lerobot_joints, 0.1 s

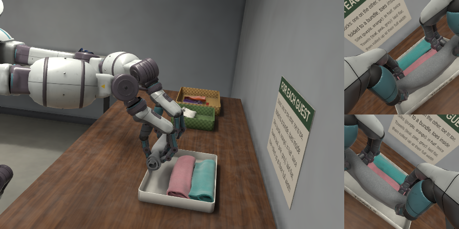R joints 137 39 -105 65 88 -52 22, 1013 -298 925, -1 0 -100, 99 13 -1, 25, tips 22 34 153, 30 78 155, 6 81 154. L joints 123 2 -74 48 56 -69 35, 1019 -133 926, -1 0 -100, -98 19 1, 27, tips 22 -34 153, 30 -81 154, 6 -82 154. Torso joints 291. Base. Camera 1151 -1237 1402, -10 94 -33, 99 14 9
{"right_j1.pos": 137.0, "right_j2.pos": 38.7, "right_j3.pos": -105.0, "right_j4.pos": 64.7, "right_j5.pos": 88.4, "right_j6.pos": -52.2, "right_j7.pos": 22.0, "right_grip.pos": 21, "right_thumb_x.pos": 21.7, "right_thumb_y.pos": 34.4, "right_thumb_z.pos": 152.7, "right_index_x.pos": 29.8, "right_index_y.pos": 78.0, "right_index_z.pos": 154.8, "right_middle_x.pos": 6.1, "right_middle_y.pos": 81.0, "right_middle_z.pos": 154.3, "left_j1.pos": 122.6, "left_j2.pos": 1.6, "left_j3.pos": -73.7, "left_j4.pos": 47.8, "left_j5.pos": 56.3, "left_j6.pos": -69.4, "left_j7.pos": 35.5, "left_grip.pos": 23, "left_thumb_x.pos": 21.5, "left_thumb_y.pos": -34.3, "left_thumb_z.pos": 152.9, "left_index_x.pos": 29.9, "left_index_y.pos": -81.2, "left_index_z.pos": 154.2, "left_middle_x.pos": 6.1, "left_middle_y.pos": -82.2, "left_middle_z.pos": 154.3, "t1.pos": 290.9, "forward.pos": 0.0, "left.pos": 0.0, "turn_left.pos": 0.0}

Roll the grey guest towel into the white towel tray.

{"right_j1.pos": 135.3, "right_j2.pos": 35.8, "right_j3.pos": -104.9, "right_j4.pos": 59.0, "right_j5.pos": 90.1, "right_j6.pos": -51.0, "right_j7.pos": 18.8, "right_grip.pos": 20, "right_thumb_x.pos": 22.0, "right_thumb_y.pos": 35.5, "right_thumb_z.pos": 152.9, "right_index_x.pos": 29.8, "right_index_y.pos": 77.2, "right_index_z.pos": 154.2, "right_middle_x.pos": 6.0, "right_middle_y.pos": 81.2, "right_middle_z.pos": 154.2, "left_j1.pos": 122.5, "left_j2.pos": -1.3, "left_j3.pos": -73.8, "left_j4.pos": 40.3, "left_j5.pos": 57.0, "left_j6.pos": -65.9, "left_j7.pos": 31.9, "left_grip.pos": 22, "left_thumb_x.pos": 21.6, "left_thumb_y.pos": -34.4, "left_thumb_z.pos": 152.8, "left_index_x.pos": 29.9, "left_index_y.pos": -81.0, "left_index_z.pos": 154.2, "left_middle_x.pos": 6.1, "left_middle_y.pos": -82.1, "left_middle_z.pos": 154.3, "t1.pos": 291.6, "forward.pos": 0.0, "left.pos": 0.1, "turn_left.pos": 0.0}
